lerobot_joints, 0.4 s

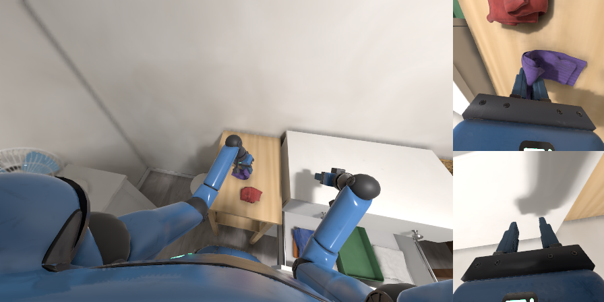R joints 23 5 129 13 -101 -16, 507 -342 456, 59 0 -81, 1 100 0, 44. L joints -17 23 86 23 -101 7, 547 -18 344, -1 -41 -91, 27 88 -39, 14. Torso joints 697. Base. Head 11 52. Camera 104 15 1054, 61 12 -78, 20 -98 0
{"right_j1.pos": 23.0, "right_j2.pos": 5.2, "right_j3.pos": 129.5, "right_j4.pos": 13.3, "right_j5.pos": -100.6, "right_j6.pos": -16.1, "right_grip.pos": 46, "left_j1.pos": -17.0, "left_j2.pos": 23.3, "left_j3.pos": 85.7, "left_j4.pos": 23.4, "left_j5.pos": -101.0, "left_j6.pos": 7.2, "left_grip.pos": 15, "t1.pos": 697.1, "forward.pos": 0.0, "left.pos": 0.0, "turn_left.pos": 0.0, "pan.pos": 11.5, "tilt.pos": 51.6}

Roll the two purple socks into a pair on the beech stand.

{"right_j1.pos": 23.0, "right_j2.pos": 5.2, "right_j3.pos": 129.5, "right_j4.pos": 13.2, "right_j5.pos": -100.6, "right_j6.pos": -16.1, "right_grip.pos": 46, "left_j1.pos": -9.4, "left_j2.pos": 21.9, "left_j3.pos": 82.5, "left_j4.pos": 40.0, "left_j5.pos": -98.2, "left_j6.pos": 3.5, "left_grip.pos": 8, "t1.pos": 697.1, "forward.pos": -0.1, "left.pos": 0.0, "turn_left.pos": 0.0, "pan.pos": 11.5, "tilt.pos": 51.6}
